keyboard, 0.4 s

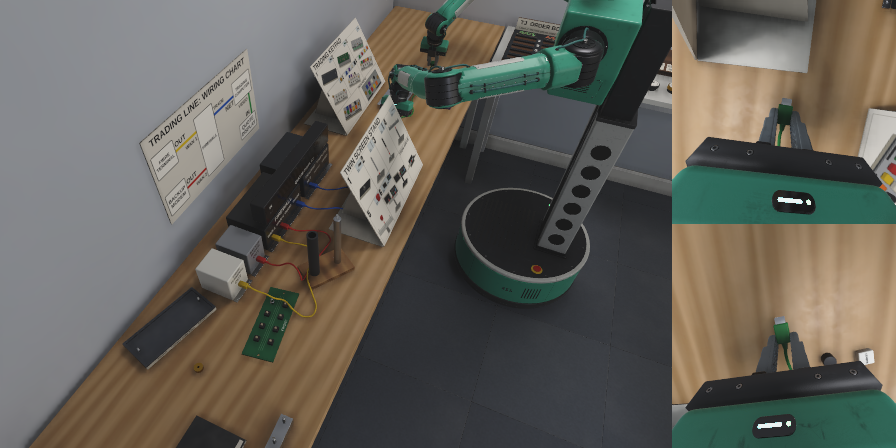R 422 1133 1960, 9 97 24, 93 0 -37, 19. L 202 1130 1476, -15 95 -29, -89 0 46, 19. Base. Camera 1192, 0 75 66, 100 1 0

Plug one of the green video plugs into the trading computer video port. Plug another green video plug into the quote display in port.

R> a1 r74 s25 q13 x19 L> d8 r74 s2 e11 x19
